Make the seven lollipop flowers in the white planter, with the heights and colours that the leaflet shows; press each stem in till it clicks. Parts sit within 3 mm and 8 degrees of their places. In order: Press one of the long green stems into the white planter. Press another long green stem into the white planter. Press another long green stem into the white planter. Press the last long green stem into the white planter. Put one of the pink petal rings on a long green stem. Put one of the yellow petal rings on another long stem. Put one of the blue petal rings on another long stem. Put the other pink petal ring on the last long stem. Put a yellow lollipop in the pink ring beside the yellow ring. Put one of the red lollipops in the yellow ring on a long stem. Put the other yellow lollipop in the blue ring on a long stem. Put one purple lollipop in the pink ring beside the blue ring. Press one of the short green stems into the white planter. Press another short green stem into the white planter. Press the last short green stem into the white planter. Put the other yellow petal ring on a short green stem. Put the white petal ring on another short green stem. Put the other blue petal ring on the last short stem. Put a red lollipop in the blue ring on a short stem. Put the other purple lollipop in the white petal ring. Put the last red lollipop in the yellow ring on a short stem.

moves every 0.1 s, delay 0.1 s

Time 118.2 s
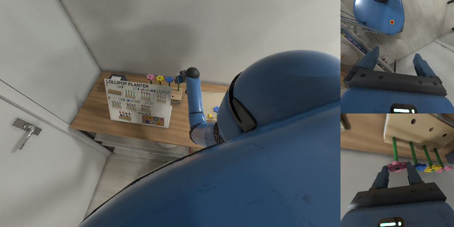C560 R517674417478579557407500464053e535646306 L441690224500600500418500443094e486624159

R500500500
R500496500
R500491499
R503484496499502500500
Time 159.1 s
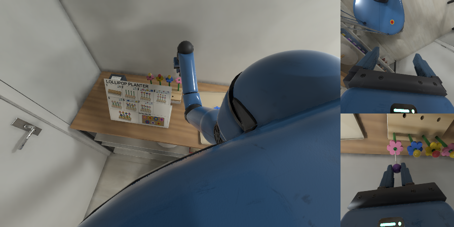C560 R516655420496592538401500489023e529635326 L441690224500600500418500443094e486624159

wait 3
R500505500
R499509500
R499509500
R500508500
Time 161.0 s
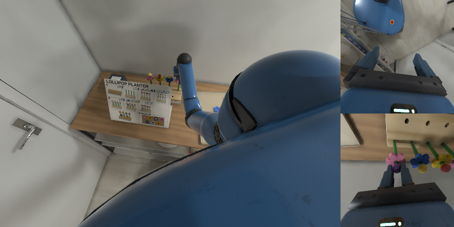C560 R516671420495592539401499489023e530638321 L441690224500600500418500443094e486624159

hold
hold
hold
hold
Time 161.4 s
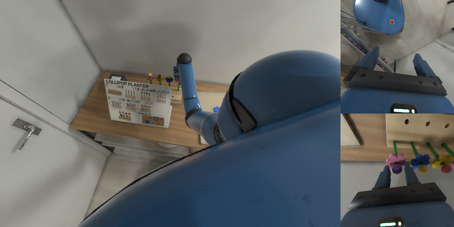C560 R516671420495592538401499489040e530638321 L441690224500600500418500443094e486624158

hold
R500498500
R500493500
R500488500
R500485500
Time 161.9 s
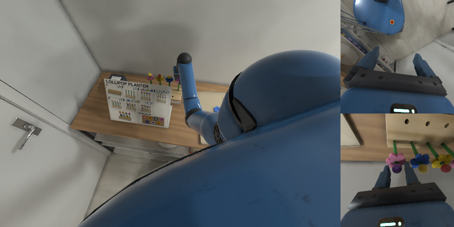C560 R516670420495592538401499489040e530638322 L441690224500600500418500443094e486624159

R501482499
R507478493500502500500
R516477485499505500500
R529481473498509500500
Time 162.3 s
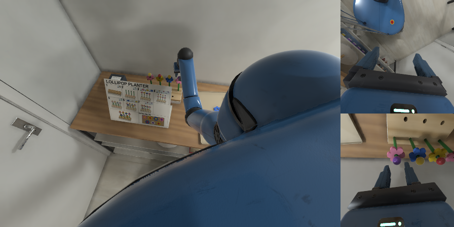C560 R518661417496592538400499491040e531638322 L441690224500600500418500443094e486624158

R540485463497512500500
R548493455497514500500
R551500452498516500500
R550506450498516500500
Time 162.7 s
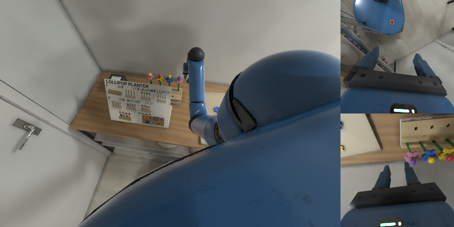C560 R536656401502594535401499510040e537644310 L441690224500600500418500443094e486624159

R549510449498515500500
R548514449498514499500
R547515448498515499500
R546516447497515500500
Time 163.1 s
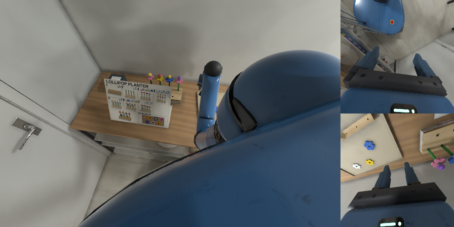C560 R557660379510594532405499532040e541650292 L441690224500600500418500443094e486624159

R546517447496515501500
R546518447495514502500
R545519447495514502500
R543521449494514502500
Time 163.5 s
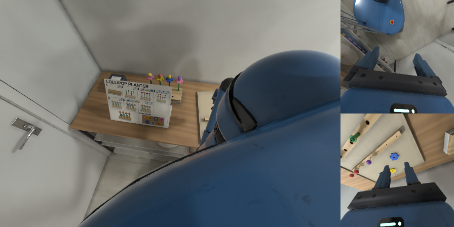C560 R577667356513596525414499551040e539652278 L441690224500600500418500443094e486624159

R540524451494514503500
R534527459495512503500
R526528469496509502500
R516525480497505501500
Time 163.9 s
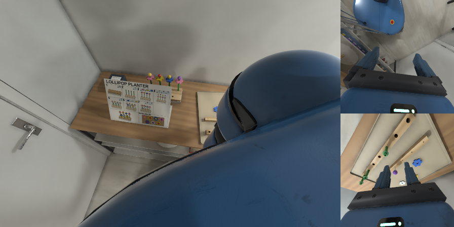C560 R593678337512598515425499566040e536652273 L441690224500600500418500443094e486624159

R508522490498503500500
R503515496
R501508499
R500504500
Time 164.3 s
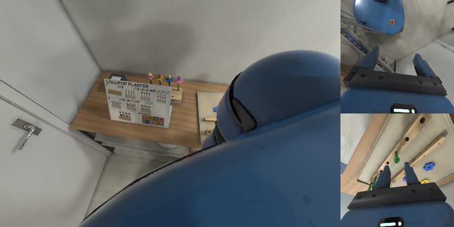C560 R596685333512598513428500569040e535652272 L441690224500600500418500443094e486624159

hold
hold
R501500500
hold
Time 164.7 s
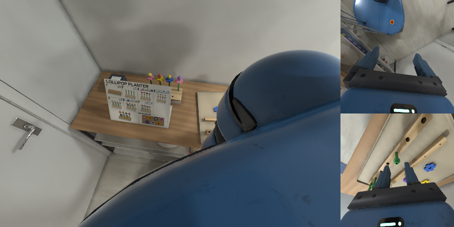C560 R596687333512598513428500569040e534652272 L441690224500600500418500443094e486624159

R500500500
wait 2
R500507501500500500490
R499513501
R499514500
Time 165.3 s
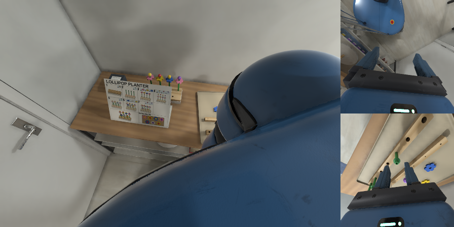C560 R596689333512598513428500569040e534652271 L441690224500600500418500443094e486624159

R500512500
R500508500
R500505500
hold
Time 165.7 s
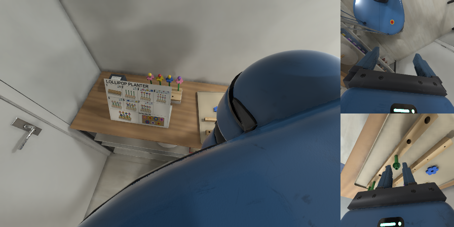C560 R596693333512598513428500569030e533652270 L441690224500600500418500443094e486624159

hold
hold
R500500500500500500470
hold
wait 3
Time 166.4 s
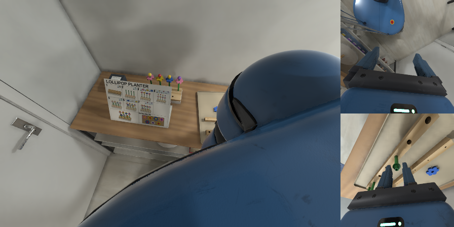C560 R596694333512598513428500569026e533652270 L441690224500600500418500443094e486624159

hold
hold
hold
R500497500
R500492500
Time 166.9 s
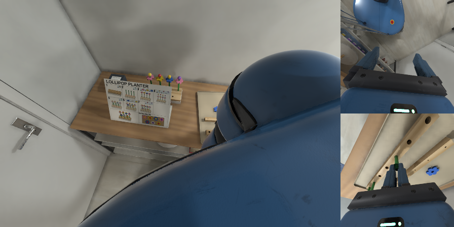C560 R596693333512598513428500569011e533652270 L441690224500600500418500443094e486624159

R500485500
R500480500
R496474502500498500500
R490468507501494500500
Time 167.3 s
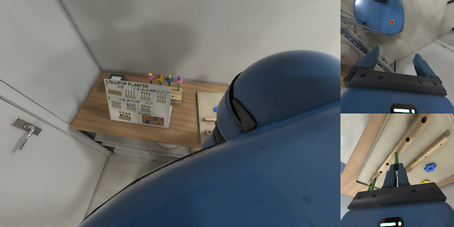C560 R595685333512598513427500568011e535652272 L441690224500600500418500443094e486624159

R479468515502489499500
R466472524503482498500
R457479531503477498500
R452484534504474498500
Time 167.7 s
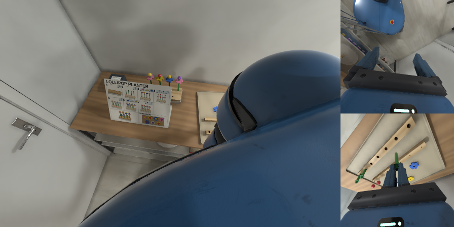C560 R582672343511597519412501548011e536652273 L441690224500600500418500443094e486624159

R451488535504473499500
R450490536504473500500
R450491536504473500500
R451492535504473501500
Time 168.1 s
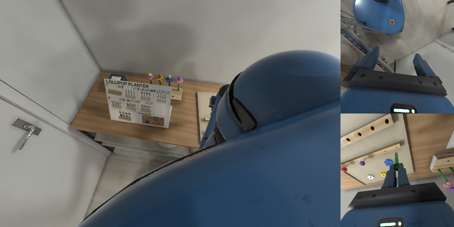C560 R560667358504596528400501510011e538652276 L441690224500600500418500443094e486624159

R451491535504473501500
R451491534504473501500
R451492533503473501500
R452493532502473502500
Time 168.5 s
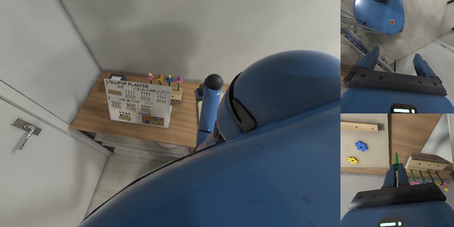C560 R539664373491595531405501470011e538651287 L441690224500600500418500443094e486624159

R453493531501473502500
R455494529501473501500
R456496527500473500500
R457497525500473500500
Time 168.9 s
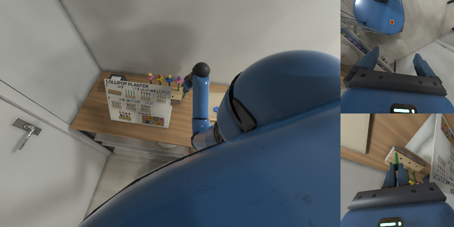C560 R519661386478594525425500434011e536647302 L441690224500600500418500443094e486624158

R458498524500473500500
R459500523499474499500
R460502521499474498500
R461503520499473498500
